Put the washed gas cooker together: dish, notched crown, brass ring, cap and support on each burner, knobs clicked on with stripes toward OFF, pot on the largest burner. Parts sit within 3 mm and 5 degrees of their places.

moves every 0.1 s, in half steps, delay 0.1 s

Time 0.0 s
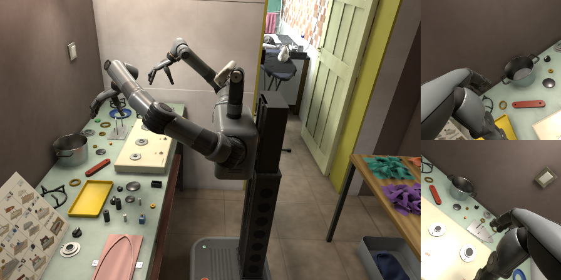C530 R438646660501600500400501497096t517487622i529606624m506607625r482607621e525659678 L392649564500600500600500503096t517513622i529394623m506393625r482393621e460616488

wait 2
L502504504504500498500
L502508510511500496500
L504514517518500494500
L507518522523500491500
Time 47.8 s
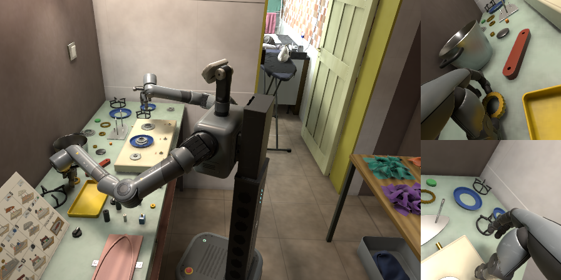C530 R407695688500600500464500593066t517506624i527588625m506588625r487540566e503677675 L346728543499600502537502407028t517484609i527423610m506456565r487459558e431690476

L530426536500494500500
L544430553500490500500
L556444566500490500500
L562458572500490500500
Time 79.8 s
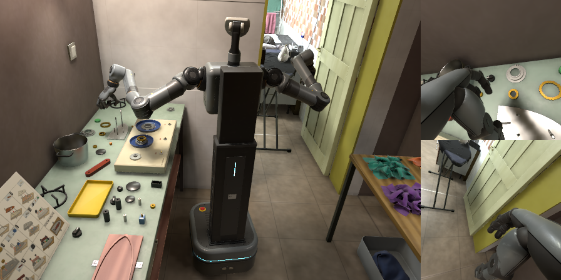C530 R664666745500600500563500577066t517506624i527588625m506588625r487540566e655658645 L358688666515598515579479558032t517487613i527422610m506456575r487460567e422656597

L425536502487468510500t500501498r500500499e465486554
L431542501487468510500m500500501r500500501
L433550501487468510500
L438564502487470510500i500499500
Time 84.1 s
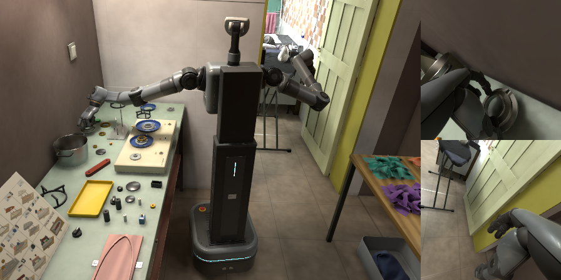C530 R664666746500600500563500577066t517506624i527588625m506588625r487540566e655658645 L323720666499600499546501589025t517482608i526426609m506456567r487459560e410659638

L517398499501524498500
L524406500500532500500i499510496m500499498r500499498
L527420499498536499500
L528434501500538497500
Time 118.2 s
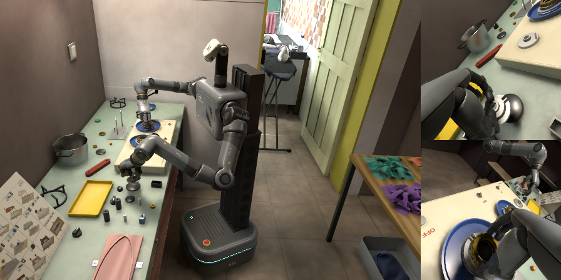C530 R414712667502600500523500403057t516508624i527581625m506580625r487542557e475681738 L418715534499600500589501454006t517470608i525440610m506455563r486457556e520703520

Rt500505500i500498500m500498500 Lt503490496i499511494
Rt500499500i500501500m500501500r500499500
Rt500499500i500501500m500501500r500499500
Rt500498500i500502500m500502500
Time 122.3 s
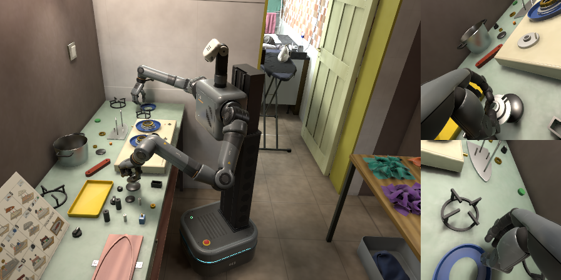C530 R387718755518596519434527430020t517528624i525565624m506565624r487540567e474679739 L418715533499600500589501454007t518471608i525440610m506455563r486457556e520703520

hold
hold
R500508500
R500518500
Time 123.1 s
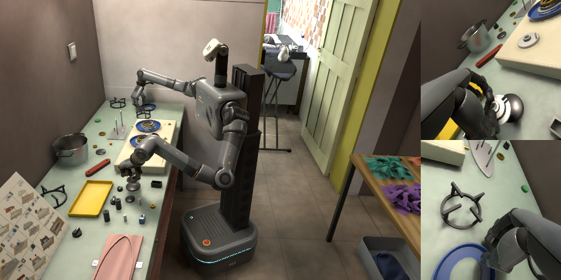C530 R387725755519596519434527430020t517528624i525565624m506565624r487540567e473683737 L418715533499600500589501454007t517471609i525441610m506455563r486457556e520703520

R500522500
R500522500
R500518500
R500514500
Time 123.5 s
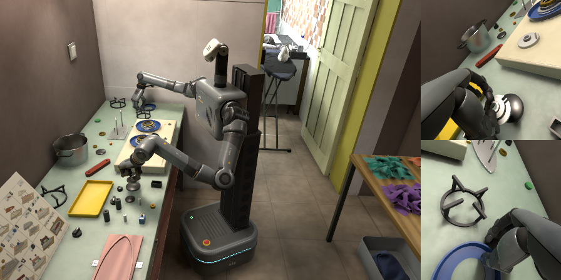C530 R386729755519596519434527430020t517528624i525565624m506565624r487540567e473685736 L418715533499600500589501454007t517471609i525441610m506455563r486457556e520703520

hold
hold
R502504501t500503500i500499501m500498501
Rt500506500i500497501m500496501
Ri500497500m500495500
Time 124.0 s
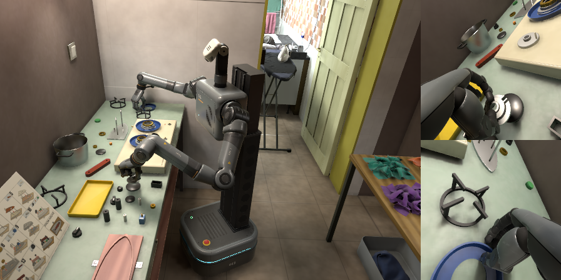C530 R386730755518596519434527430019t517529624i525563624m506565624r487540567e473685736 L418715533499600500589501454007t517471609i525441610m506455563r486457556e520703520

Rt500505500i500495500m500494500
Rt500505500i500495500m500494500
Rt500505500m500495500
Rt500505500i500495500m500494500
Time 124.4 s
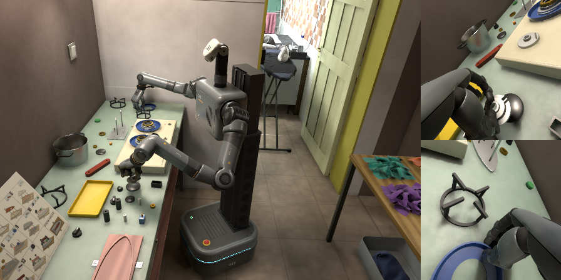C530 R386730755518596519434527430006t517535624i524558625m506558625r487540567e473685736 L418715533499600500589501454007t517471609i525441610m506455563r486457556e520703520

Rt500505500i500495500m500495500
Rt501509497i500496499m500495498r500500499
Rt504528486i499487494m500487492r500500497
Rt508544471i498479487m500480485
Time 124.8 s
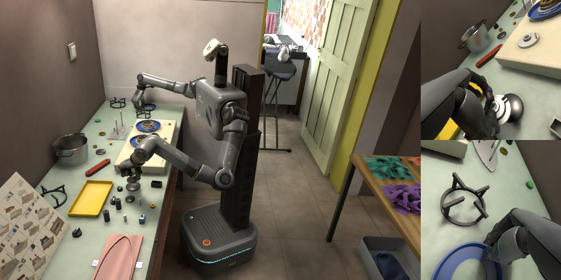C530 R387730755519596519434527430000t517539624i524554625m506553625r487540567e473685736 L418715533499600500589501454007t517471609i525441610m506455563r486457556e520703520

Rt509546467i498476486m500477484r500500497
Rt509545468i498474485m500477484r500500497
R500496500t509544469m500476484r500500497
R500484500r500500497
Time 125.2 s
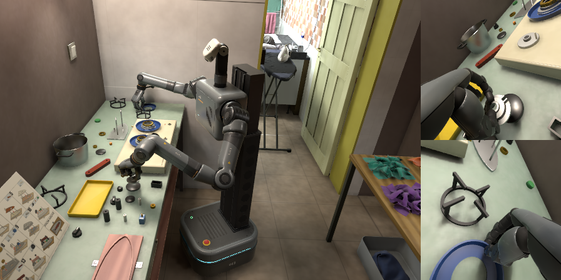C530 R387731755519596519434527430000t516543622i524554624m506553624r487540563e473685736 L418715533499600500589501454007t517471609i525441610m506455563r486457556e520703520

R501466498r500500497
R501446490
R500430479r500501497
R501422456
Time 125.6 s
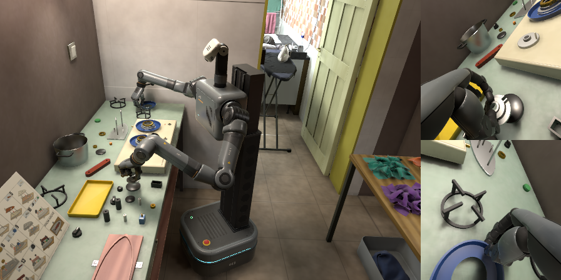C530 R387724755518596519434527430000t516542622i524554624m506553624r487540559e474684737 L418715534499600500589501454007t517471609i525441610m506455563r486457556e520703520

R502424436
R503436419r500501499
R503450408500502497500
R502462402
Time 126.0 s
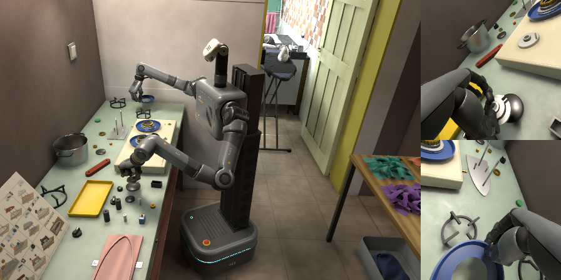C530 R387708742518596520434527430000t516542622i524554624m506553624r487542557e474682737 L418715533499600500589501454007t517471609i525441610m506455563r486457556e520703520

R502470399
R504476396
R506482395
R506488395500502500500
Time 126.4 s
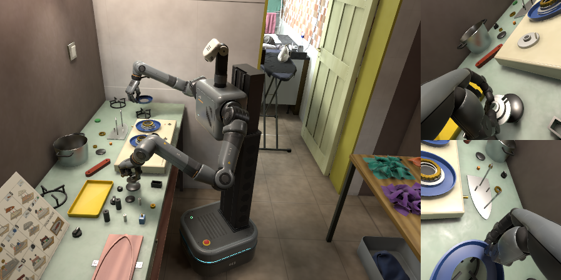C530 R387701720519596520434528431000t516543622i524554624m506553624r487542557e472683737 L418715533499600500589501454007t517471609i525441610m506455563r486457556e520703520

R504492396
R504494396
R506496395
R509498394
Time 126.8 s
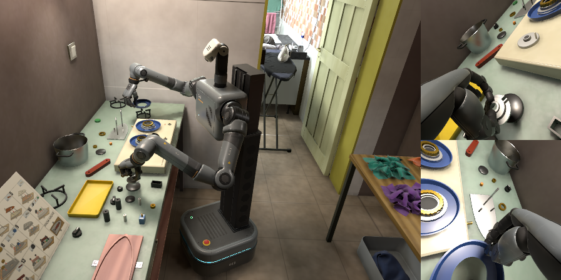C530 R388699697520596520433528431000t516543622i524554624m506553624r487542557e468682736 L418715533499600500589501454007t517471609i525441610m506455563r486457556e520703520

R509500394500502500500
R509500394
R509500394
R509500394
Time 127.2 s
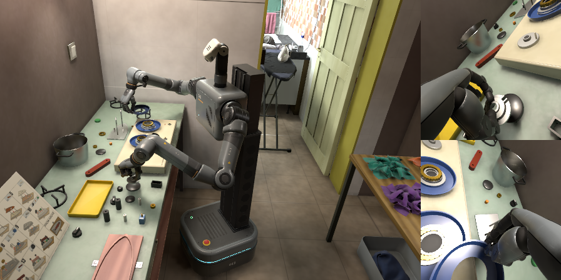C530 R390699674520596521432529432000t516543622i524554624m506553624r487542557e459679733 L418715533499600500589501454007t517471609i525441610m506455563r486457556e520703520

R509502394
R509502394498502499500
R510502396
R510504396
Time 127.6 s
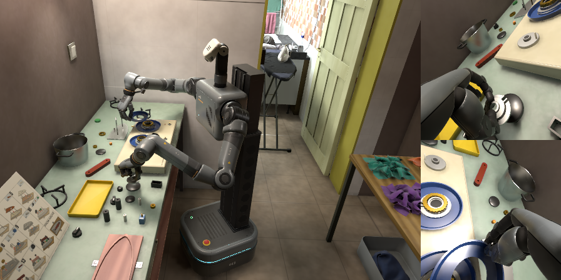C530 R392700651521596521432530433000t516543622i524554624m506553624r487542557e446674728 L418715533499600500589501454007t517471609i525441610m506455563r486457556e520703520

R511504394
R513504393
R513504393498502499500
R513506395
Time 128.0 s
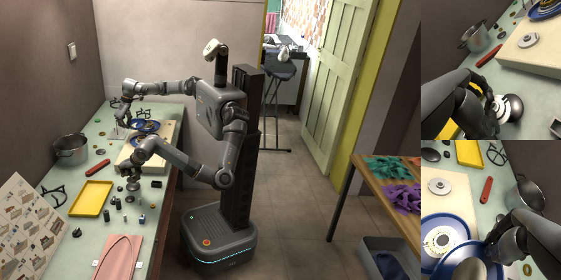C530 R394701628521595521432530433000t516543622i524554624m506553624r487542557e432675714 L418715533499600500589501454007t517471609i525441610m506455563r486457556e520703520

R514506394
R516506395
R516506395499502502500
R516506395
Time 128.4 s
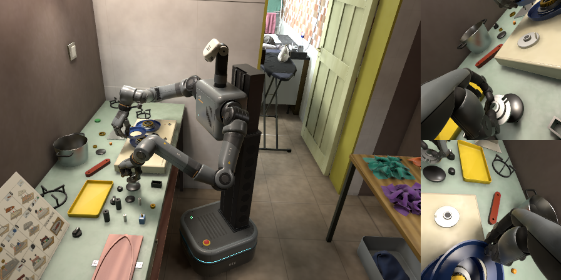C530 R397702605522595521432530433000t516543622i524554624m506553624r487542557e422679695 L418715533499600500589501454007t517471609i525441610m506455563r486457556e520703520

R516506398
R517508406500500500500
R515510421t510543470i498473485r500501499
R510512445
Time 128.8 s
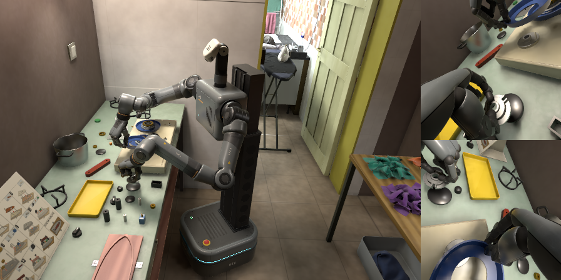C530 R401704583522595522431531434000t516543622i524554624m506553624r487542557e417679674 L418715533499600500589501454007t517471609i525441610m506455563r486457556e520703520

R504512467
R502506486
hold
hold
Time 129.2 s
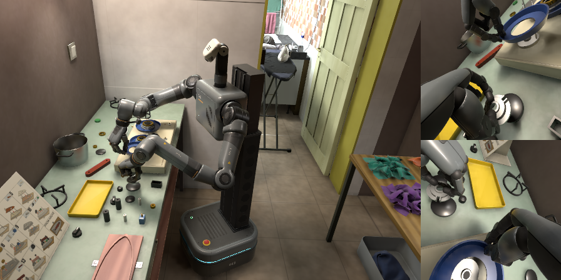C530 R402706574522595522431530434000t517542622i524554624m506552624r486543556e417679667 L418715533499600500589501454007t517471609i525441610m506455563r486457556e520703520

R502508504494498500500
R502514507493496502500
R502518507493498502500
R499520504
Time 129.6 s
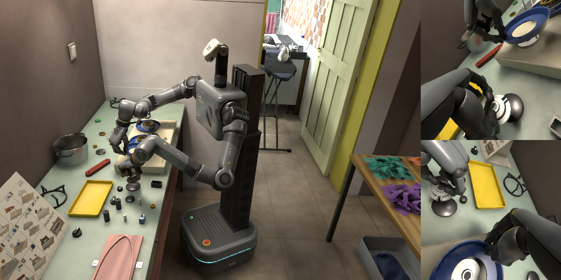C530 R402708574521596519432528432000t517542622i524554624m506552624r486543556e418681669 L418715533499600500589501454007t517471609i525441610m506455563r486457556e520703520

R500526500
R500526500
R500526500
R500524500
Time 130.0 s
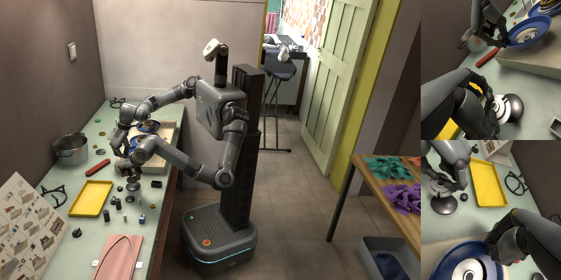C530 R402713575520596517432526432000t517542622i524554624m506552624r486543556e419684671 L418715533499600500589501454007t517471609i525441610m506455563r486457556e520703520

R500518500
R500512500
hold
R502502501
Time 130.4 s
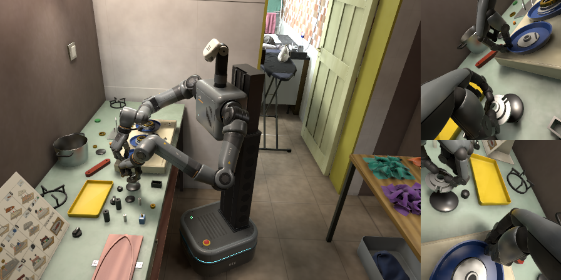C530 R402717575520596517432526432000t517542622i524554624m506552624r486543556e420685671 L418715533499600500589501454007t517471609i525441610m506455563r486457556e520703520

hold
Rt510543470i498472484
Rt507535480i498478489m500481488
Rt502513495i499492497m500493497
Rt500499500i500501500m500501500
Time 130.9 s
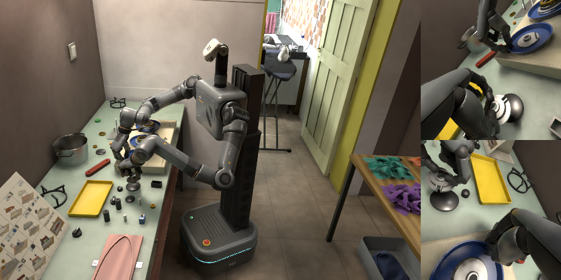C530 R402717575520596517432526432000t517542622i524554624m506552624r486543556e420685672 L418715533499600500589501454007t517471609i525441610m506455563r486457556e520703520

R500500500t500499500i500501500m500501500
Rt500499500i500502500m500502500
R500500500t500499500i500502500m500502500
Rt500495500i501506500m500506500r500499502
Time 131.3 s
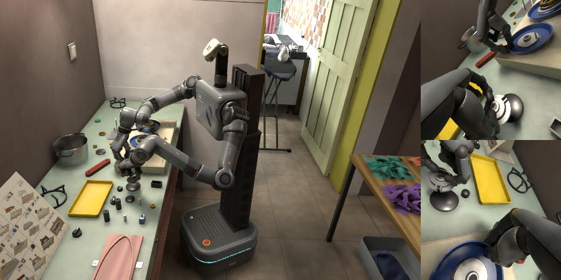C530 R402717575520596517432527432000t517539623i524556624m506555625r486543556e420685672 L418715533499600500589501454007t517471609i525441610m506455563r486457556e520703520

Rt500491500i501509500m500507500r500499505
Ri501510500m500506500r500499506
Rt500496500i501509500r500499505
R500498500i501508500r500499505 L500498500
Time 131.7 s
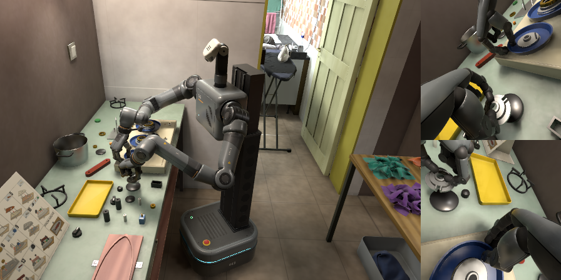C530 R402717575520596517432526432014t517531623i525562624m506561624r487542561e420685672 L418715533499600500589501454007t517471609i525441610m506455563r486457556e520703520

R500486500i501506501r500499504 L499486504500504500500
R499470502500498500500t500496500i501508501m500505500r500499504 L497472510500508500500
R491460513499494502500t500490501i501508501m500510500 L494468516500512500500
R485460524499492502500t500485500i501510500m500515500 L494472519500516500500
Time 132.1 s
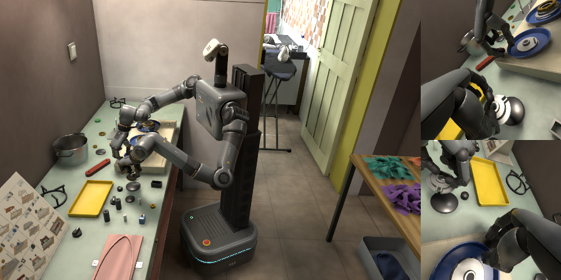C530 R402713575520596517432526431022t517530623i526571624m506564625r487540566e419684671 L418711535499600500587501450007t517471609i525441610m506455563r486457556e519702519

R486468522499494502500t500488500i501505500 L494480519500514500500
R490480515499496502500 L497486513500510500500
R496490507 L498494506
hold
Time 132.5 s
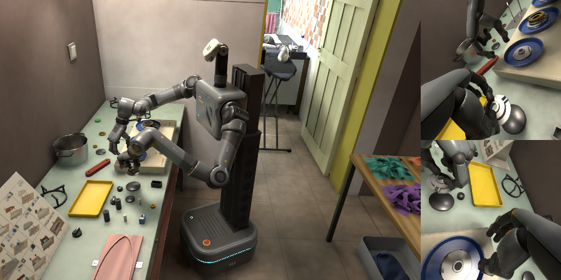C530 R399707579518597517435525428045t517516623i526578624m506578625r487540567e418682675 L417707538499600500582501442007t517471609i525441610m506455563r486457556e515700518

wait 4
L503500500
hold
Lt503489495i499510494
hold
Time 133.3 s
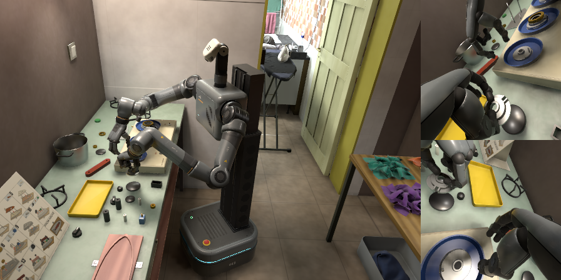C530 R399707580518597517435525428046t517516623i526578624m506578625r487540567e418681675 L417707538499600500582501443007t517471609i525441610m506455563r486457556e515700518

hold
Rt500499501i500501501m500499500
Rt500493501i501508502m500491497
Rt500483501i502518501m500475480
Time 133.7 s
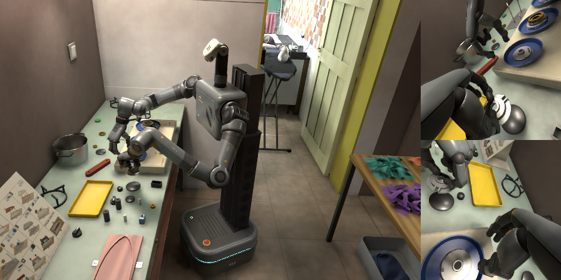C530 R399707580518597517435525428046t517516623i526578625m506578625r487540567e418681675 L417707538499600500582501443007t518471609i525441610m506455563r486457556e515700518

Rt500476499i502523499m500468461
Rt501478497i502519497m500478461
Rm500490473
Rm500498486
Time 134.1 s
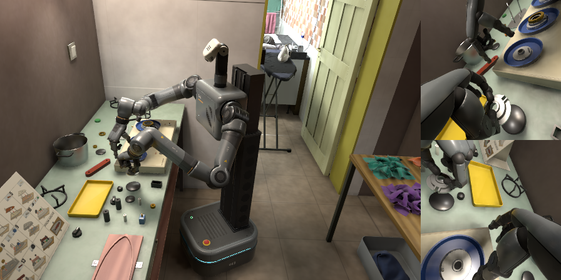C530 R399707580518597517435525428065t516493624i529602625m506546590r487540567e418681675 L417707538499600500582501443007t518471609i525441610m506455563r486457556e515700518

Rm500499493
hold
hold
R491498513500496500500t500511502i500499500 L499496507500506500500
